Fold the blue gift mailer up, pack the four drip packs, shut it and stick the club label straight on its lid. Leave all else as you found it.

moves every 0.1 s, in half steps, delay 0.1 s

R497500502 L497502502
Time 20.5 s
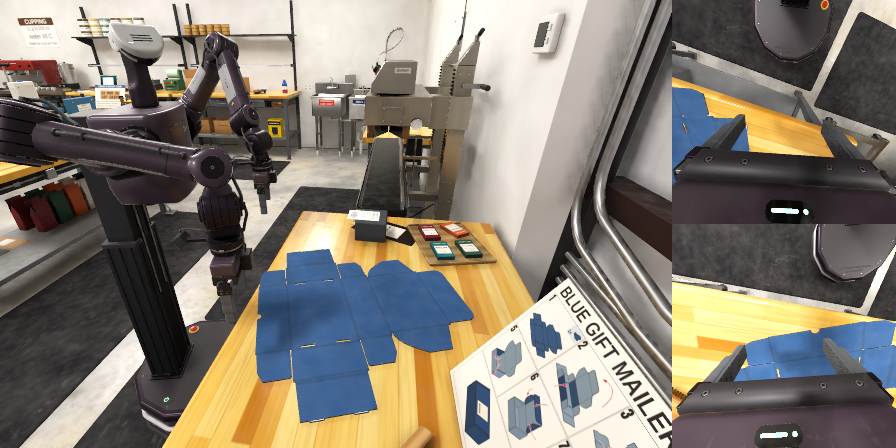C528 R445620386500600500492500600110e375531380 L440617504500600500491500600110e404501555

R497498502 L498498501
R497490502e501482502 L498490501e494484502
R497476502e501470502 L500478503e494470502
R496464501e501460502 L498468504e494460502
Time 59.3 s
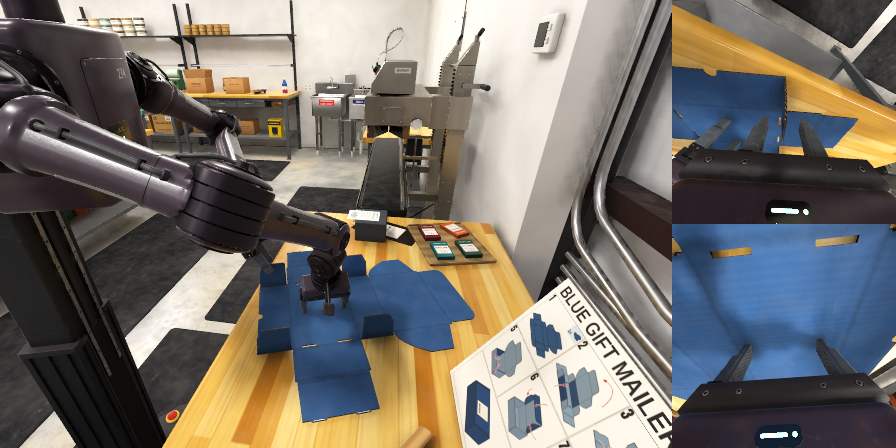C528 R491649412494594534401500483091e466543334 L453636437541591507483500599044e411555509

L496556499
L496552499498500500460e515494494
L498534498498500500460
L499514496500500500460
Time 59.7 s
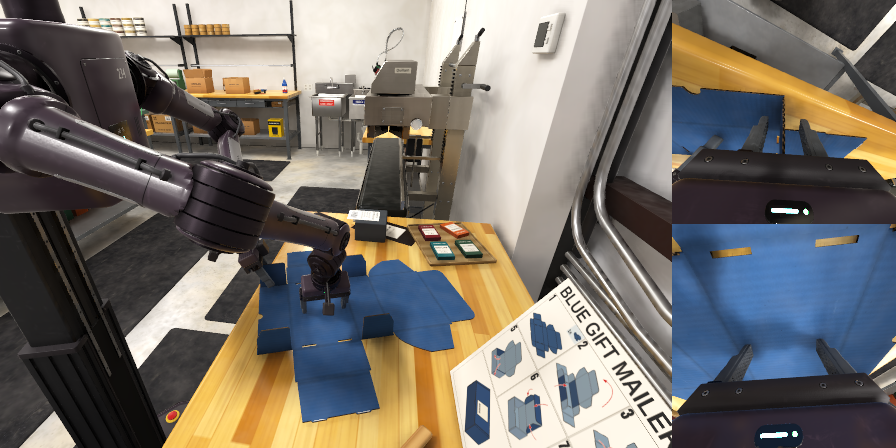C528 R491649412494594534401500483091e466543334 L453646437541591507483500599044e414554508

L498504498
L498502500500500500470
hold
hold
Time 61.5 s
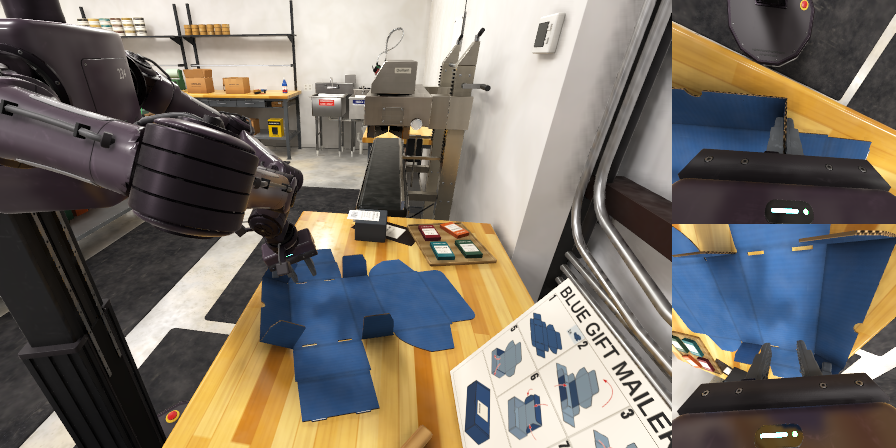C528 R478621409526590533407533485036e467529317 L457641437492600498483500599002e425555498

R411504503499502478500 L508498501494500540500e559462456
R418516506498500475500 L508500501494500538500e562454449
R443544516500500476500 L508500501494500538500e562450438
R470564522499502478500e504532571 L510502501495500534500e557456430
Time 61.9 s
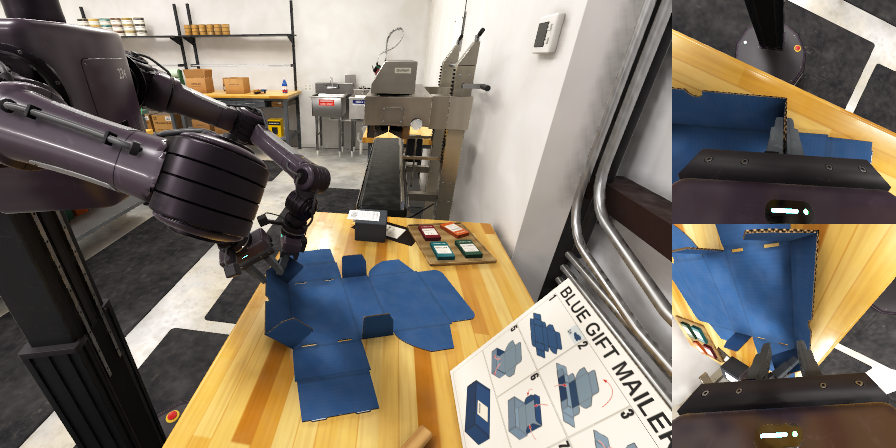C528 R459621409542585532414548485036e468534324 L459639438463593493483500599002e437548489

R490548513500502486500e503516547 L508502503497500520500e536472451
Le513488484
hold
R496502499 L498506500
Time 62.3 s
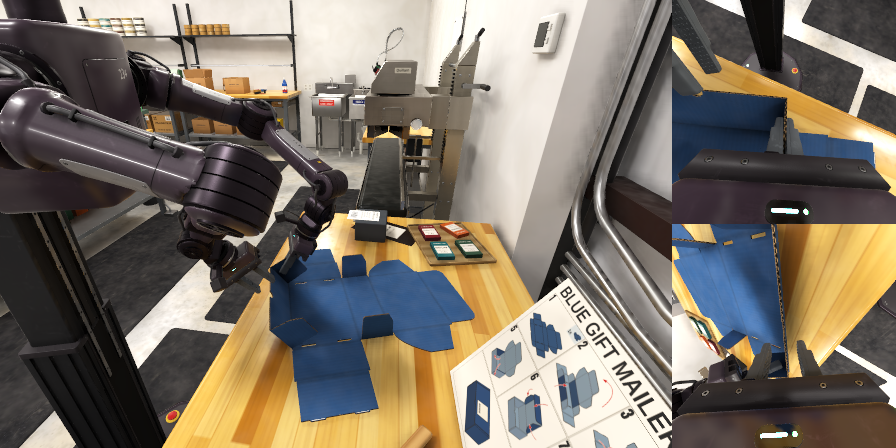C528 R455630412551580532419557486036e468539336 L461639438449586491483500599002e444543479

hold
R502508500
R517530511
R529552521
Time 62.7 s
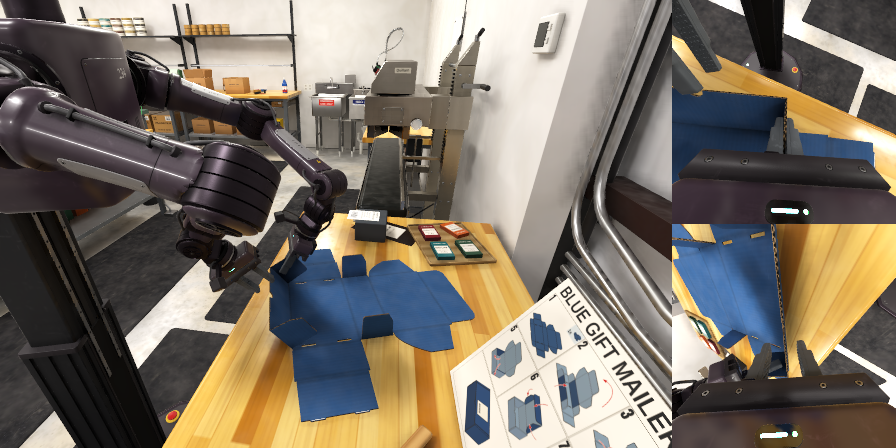C528 R455630412551580532419557486036e468539336 L461639438450586491483500598002e444543479

R535560525
R533558523
R518536513500500500500
R504512503
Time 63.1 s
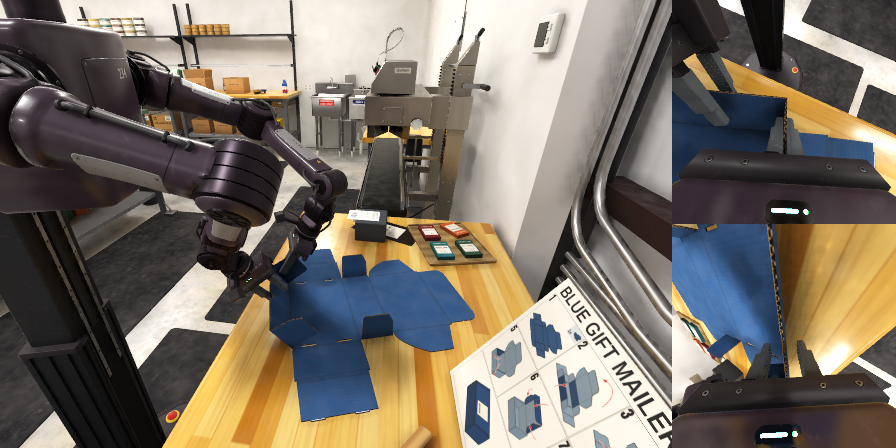C528 R462642418551580532419557486036e468540344 L461639438449586491483500598002e444543479

hold
R498502498500500500464
hold
hold
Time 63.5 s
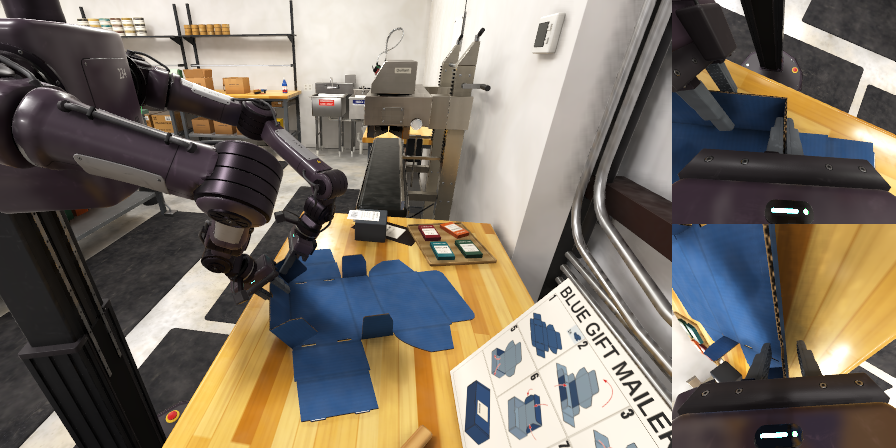C528 R463643418551580532419557486036e468540345 L461639438449586491483500598002e444543479

R500502500
hold
hold
hold
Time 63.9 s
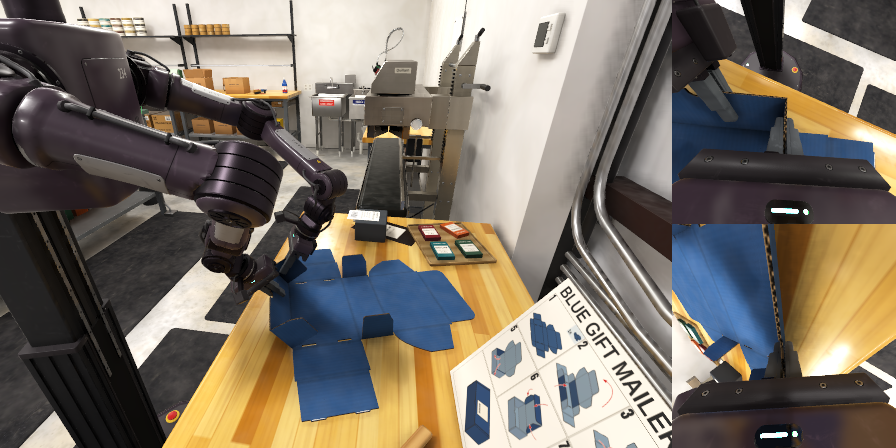C528 R463643418551580532419557486003e468540345 L461639438450586491483500599002e444543479

hold
L498506500500500502534
hold
hold
hold
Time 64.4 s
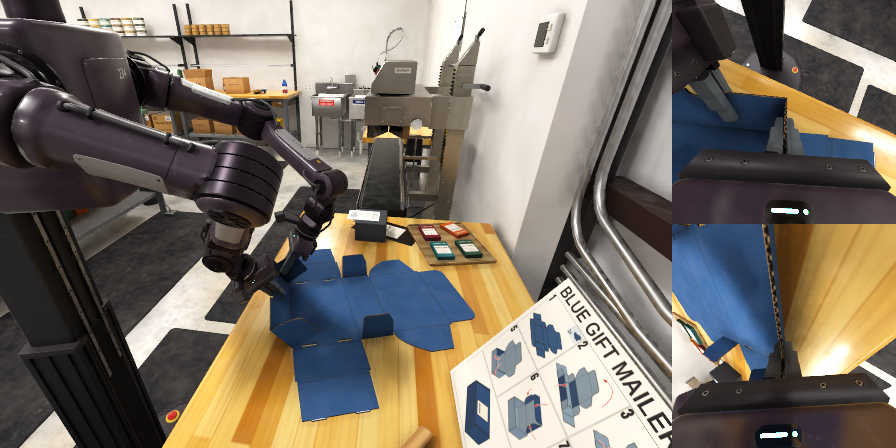C528 R463643418551580532419557486002e468540345 L461639438449586491482500598011e444543479

hold
hold
L496484499e505478509
L498456500e507454521
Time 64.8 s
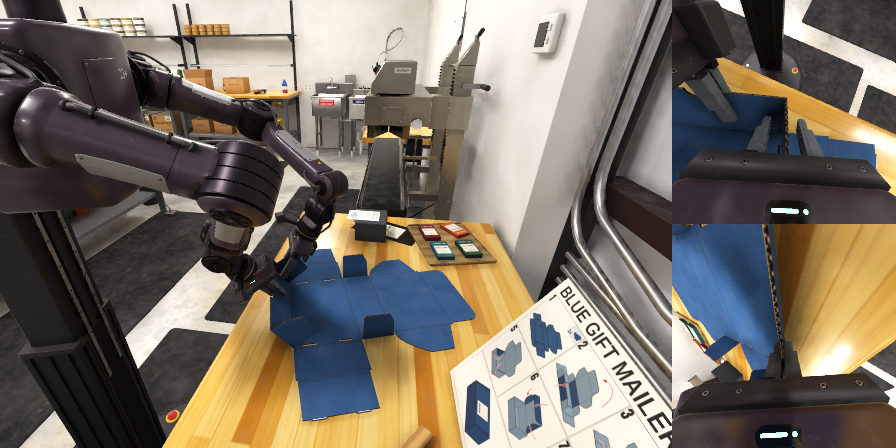C528 R463643418552579532420558487002e468540345 L461639438449585491483500598036e445543479

L500436498e508438525
L498432498e507438523
R498502498499500506500e504492486 L512448502499514496540e512434498
R500502498498500516500e504490476 L541474510492536489540e527428468
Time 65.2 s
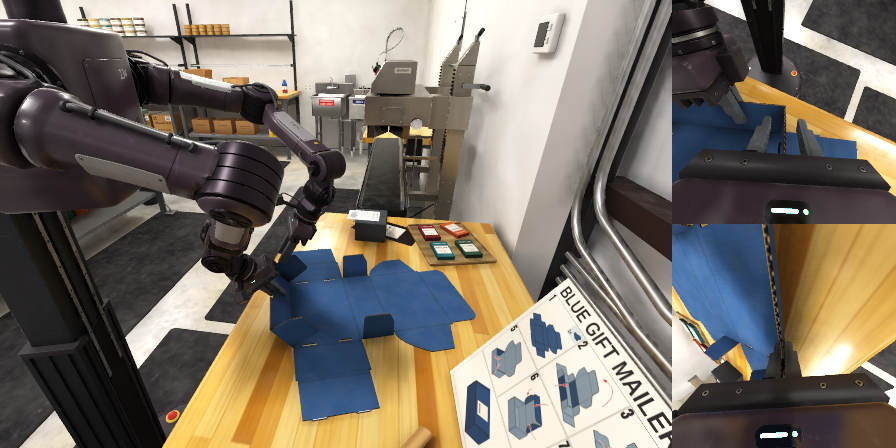C528 R463643418552580532419558487002e468540345 L462625438450586491484501599036e446533484

R502502498495500523500 L563492513488552484540e530426446
R505502497494500525500 L571496514488556482540e524438445
R505502497496500524500 L571496514488556482540e515456454
R504502499496500524500 L569496514487558482539e511472467
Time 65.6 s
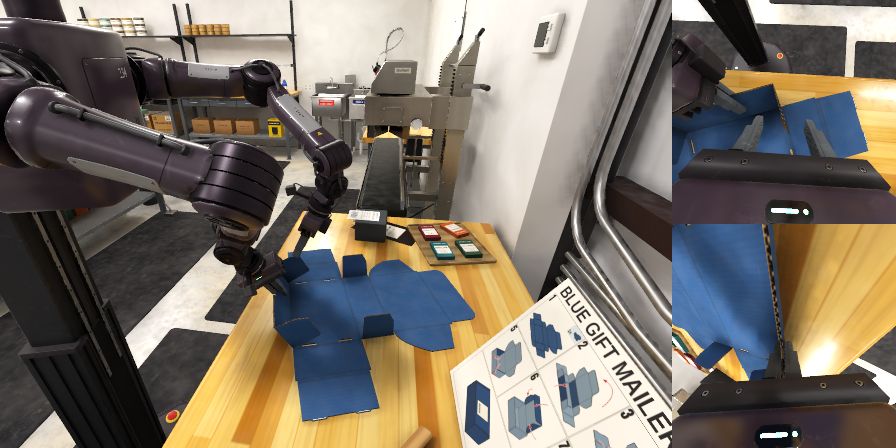C528 R464643418538587530411544485002e468539341 L476623442459591501523509597066e451519475

R504500503495500523500 L567496514487558480500
R504500503495500523500 L566498516487556480500
R504502503496500524500 L567504514487556480500
R506502501496500524500 L565512510487556482500e503508494
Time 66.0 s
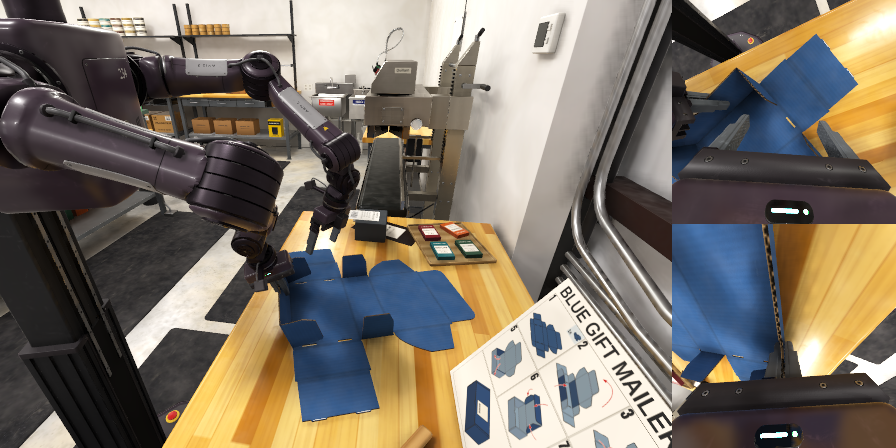C528 R465642418522594527405527484002e468538338 L491622445474596506563512576098e453515470

R506502501497500522500 L563520509488556482500e500528502
R504502501497500522500 L559530511489556480500e499530508
R504502501496500524500 L557536508487558480500e497524506
R504502503496500524500 L558538507487558480500e498528502
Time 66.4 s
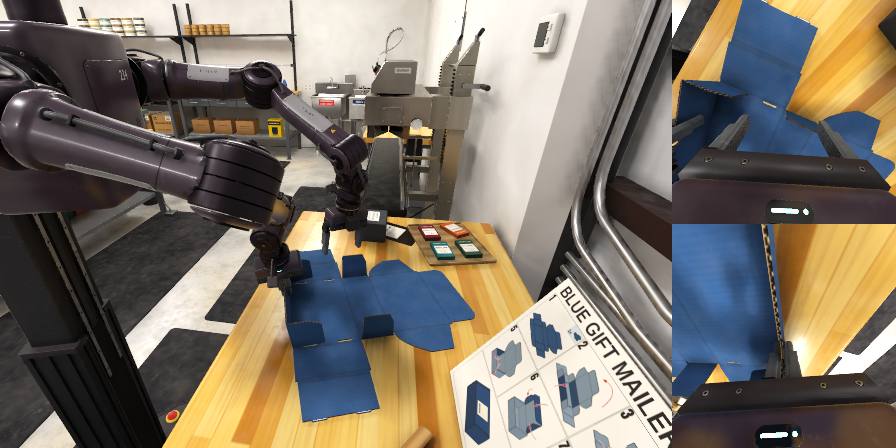C528 R467642418506597524402511483002e469538338 L505627447491599505591507541098e452520470

R502502502497500518500 L542532504490544484500e498520500
L518516503
R500502500500500502500 L502504500498504498500
hold
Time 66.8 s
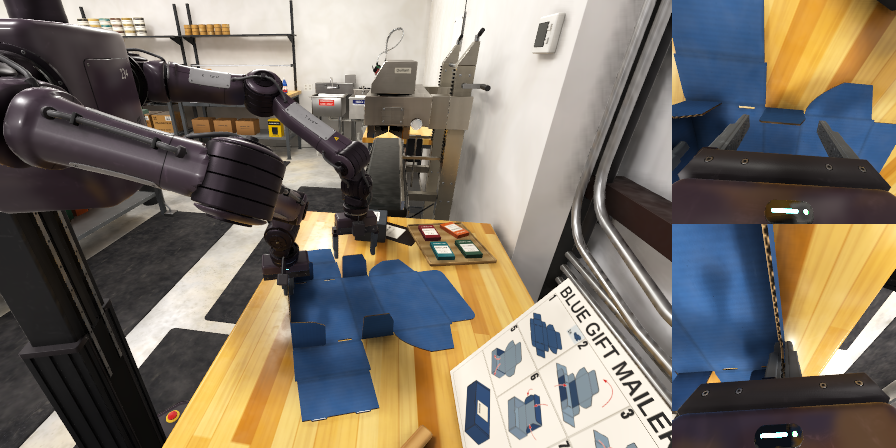C528 R468642419497597523401501484002e469537339 L513632448500600500599500517098e452525470

hold
hold
hold
R500504498 L494502499
hold
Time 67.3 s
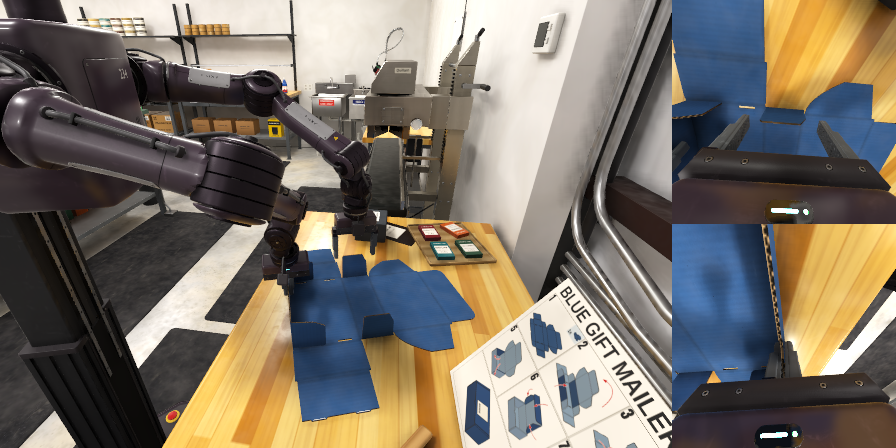C528 R468642419497597523401501483002e469537339 L513632448500600500599500517098e452525470

hold
R498504500
hold
L498504500
L498522500
L498542498
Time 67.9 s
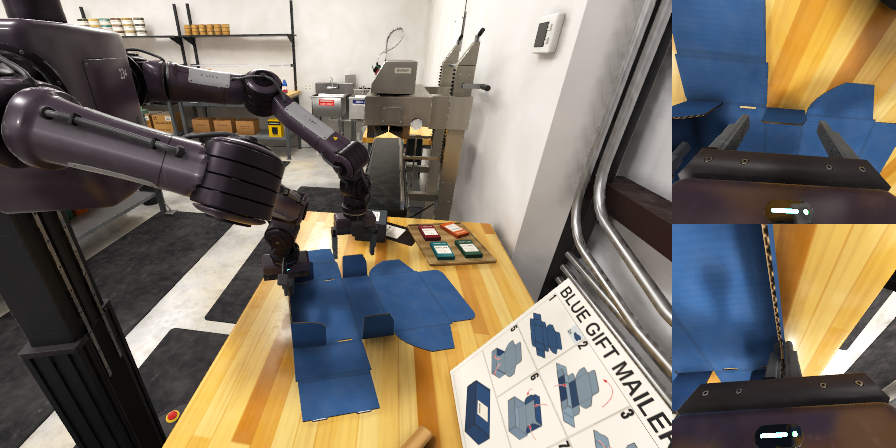C528 R468642419497597523401501483002e469537339 L513632448500600500599500517098e452525471

L499552496e498544471
L496548497
L482530497
L472504496
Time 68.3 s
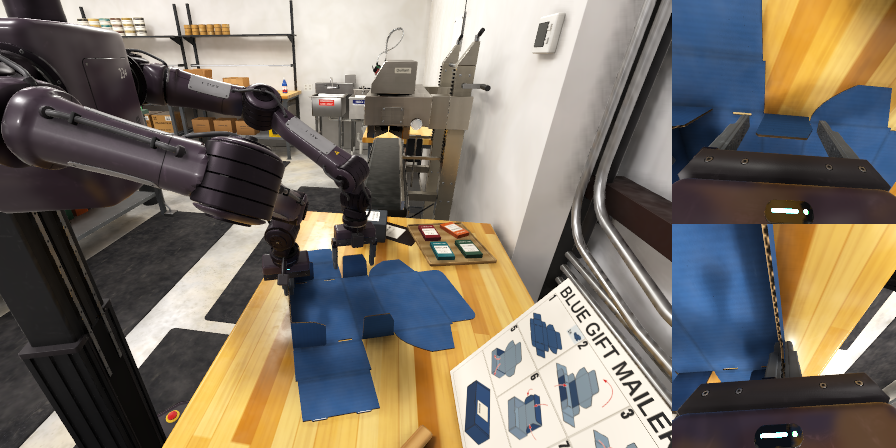C528 R468642419497597523401501483002e469537339 L512642448499600500599501517098e451534466

L470482496
L470472496
L469474493
L465478493499500504493
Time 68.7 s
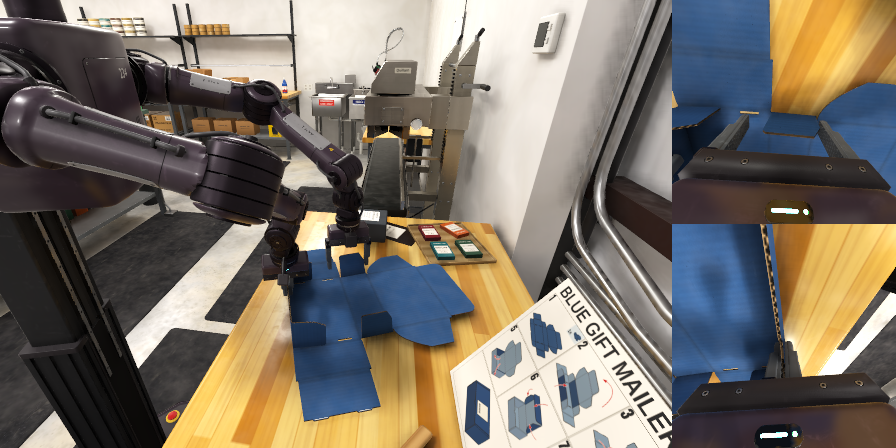C528 R467642419495597523402500482002e469537339 L508639447501600500599499517099e450530474

L464478495499500510500
L464478495498500516485
L461484492497500518500
L461488492497500518477
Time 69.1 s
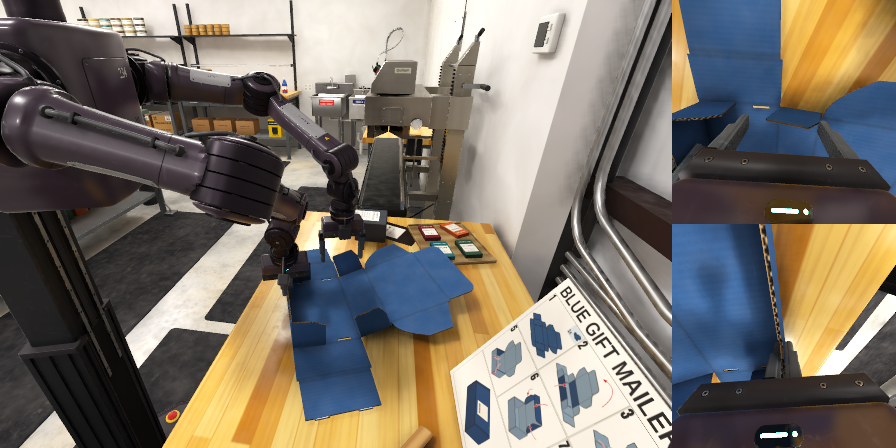C528 R467642419495597522402499481002e469537339 L503633446498600499598502517099e449526478

L458494494498500516500
L456500494498502512495
L456508496
L456514496
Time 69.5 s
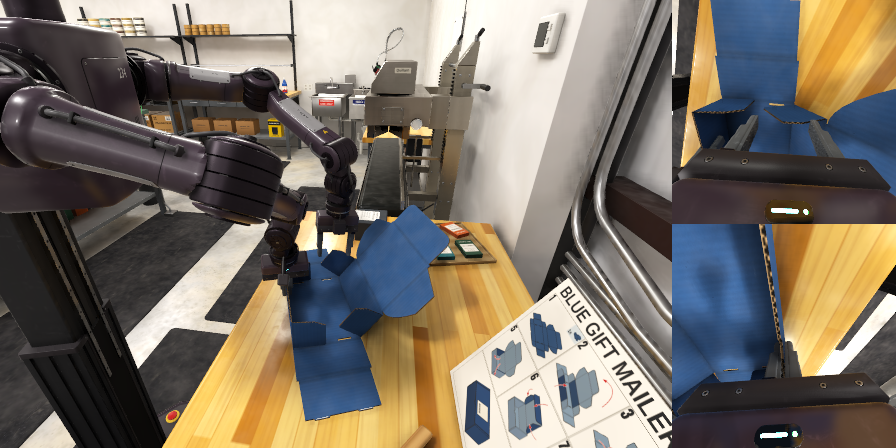C528 R467642419495597522402499481002e469537340 L497629445491600498598509517073e449524480

L456518496499500504500
L456522496502500500500
L454526495502500498500e491496519
L454526495500500498497
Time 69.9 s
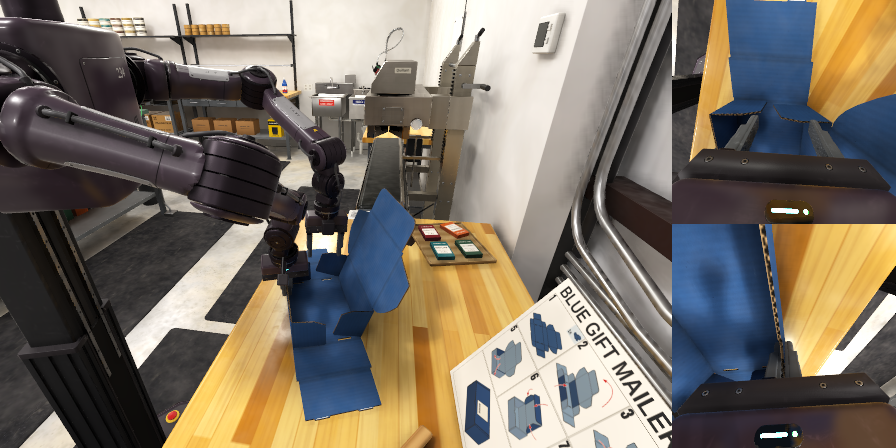C528 R467642419495597522402499481002e469537340 L490629444494600499598506517072e446523486

L468524497501500496500
L484520502501500494497
hold
L494512501
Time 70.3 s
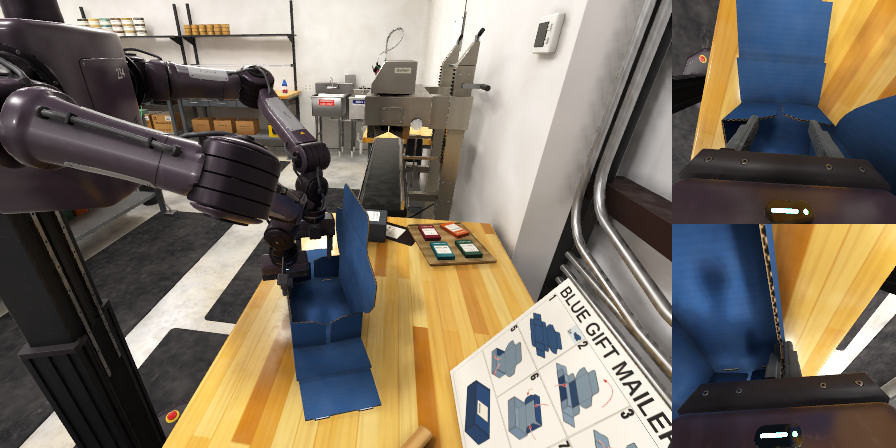C528 R467642419495597523402499482002e469537340 L484631443501600500599499516072e444523490

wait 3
L496510501
hold
hold
R506504499498504498522
hold
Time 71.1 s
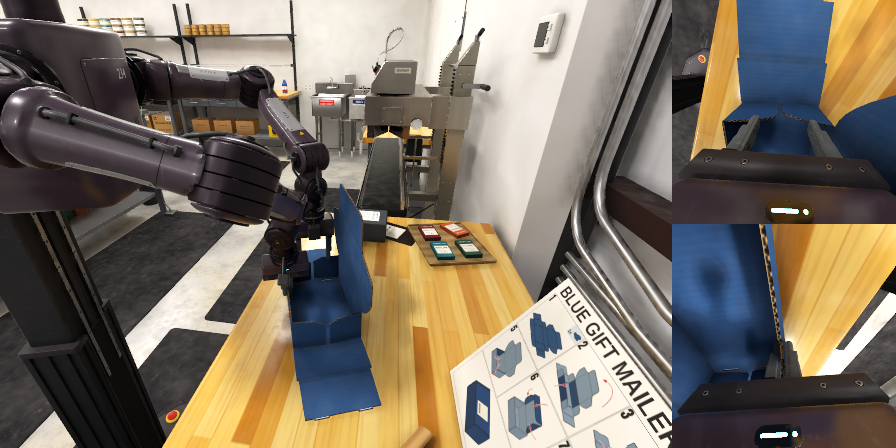C528 R467642419495597523402499482002e469537339 L484631443501600500599499517069e444523490

hold
hold
hold
hold
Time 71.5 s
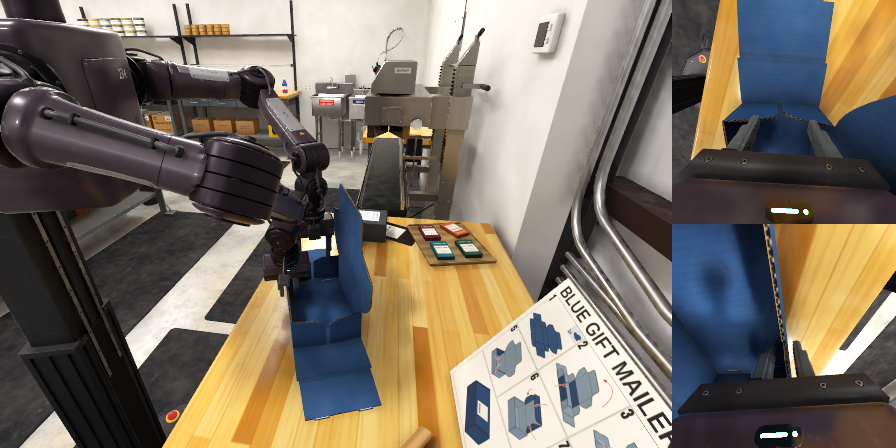C528 R468642419496597522401500483024e469537340 L484631443500600500599500517069e444523490

R501480492500500500475
R504440476
R508420457500506500500e508438443
R515430438498516502500
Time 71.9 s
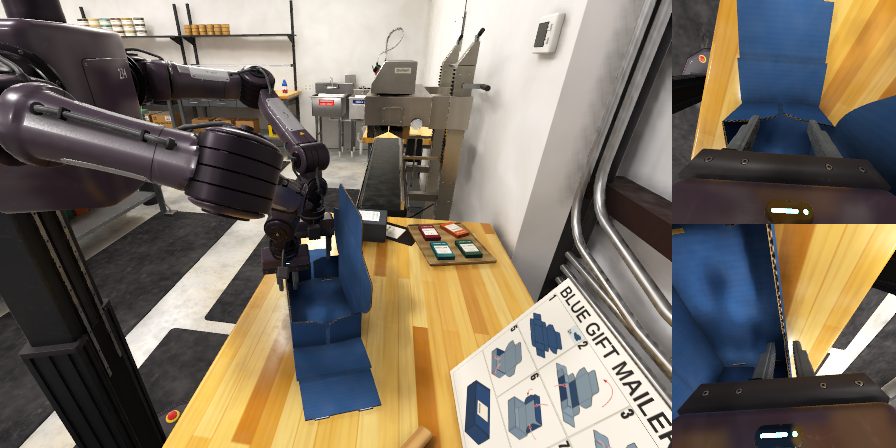C528 R469633415497597522401500484022e470534336 L484631443500600500599500516069e444523490

R522452420495528503500
R526474409495538503500
R529488401493542503500
R529490399493544505500e473472423
